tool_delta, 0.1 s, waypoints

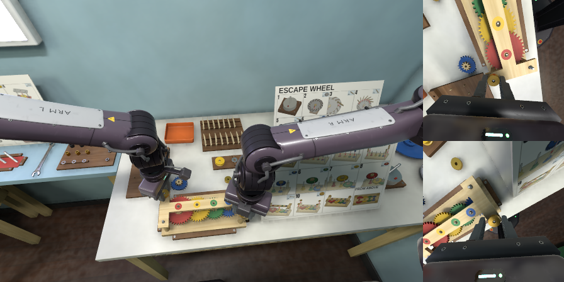R 93 570 220, 0 100 0, 93 0 -38, 37. L -150 572 281, 0 100 0, -31 0 -95, 26. Base. Head -6 49. Camera 667, 0 75 66, 100 0 0

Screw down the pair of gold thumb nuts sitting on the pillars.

R500501500500500429495 L501499500500500429506 B500501500 E497499
